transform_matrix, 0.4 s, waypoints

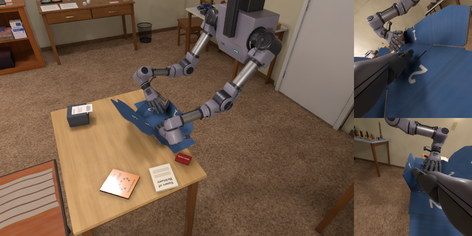R 452 -162 772, -43 14 -89, 17 98 7, 30, tips 55 104 74, 30 143 97, 5 154 101, -20 144 97, -44 122 85. L 531 107 723, -2 -25 -97, 17 95 -25, 30, tips 55 -104 74, 30 -143 97, 5 -154 101, -20 -144 98, -44 -122 85. Base. Camera 970 992 1702, -38 -67 -64, -88 47 2
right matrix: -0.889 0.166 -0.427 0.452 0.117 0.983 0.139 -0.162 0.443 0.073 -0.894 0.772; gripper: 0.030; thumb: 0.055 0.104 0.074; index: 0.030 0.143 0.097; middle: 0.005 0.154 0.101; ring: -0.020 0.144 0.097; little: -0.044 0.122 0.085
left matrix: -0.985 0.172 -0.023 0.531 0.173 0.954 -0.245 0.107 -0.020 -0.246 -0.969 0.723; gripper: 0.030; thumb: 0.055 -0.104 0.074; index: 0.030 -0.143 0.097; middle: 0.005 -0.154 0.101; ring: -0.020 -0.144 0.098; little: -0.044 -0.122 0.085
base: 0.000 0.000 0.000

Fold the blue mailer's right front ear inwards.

right matrix: -0.893 0.408 -0.192 0.442 0.357 0.900 0.251 -0.225 0.275 0.155 -0.949 0.765; thumb: 0.056 0.104 0.074; middle: 0.005 0.153 0.102; ring: -0.020 0.145 0.097; little: -0.044 0.124 0.083
left matrix: -0.986 0.164 -0.031 0.524 0.167 0.974 -0.155 0.115 0.005 -0.158 -0.987 0.706; gripper: 0.015; thumb: 0.055 -0.103 0.074; index: 0.029 -0.131 0.109; middle: 0.005 -0.125 0.124; ring: -0.019 -0.138 0.105
